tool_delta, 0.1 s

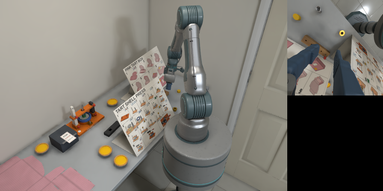R 161 954 1354, -8 99 -8, -20 -10 -98, 46. Base. Camera 1119, 0 60 80, 100 0 0

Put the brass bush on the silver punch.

R534520543495507491500
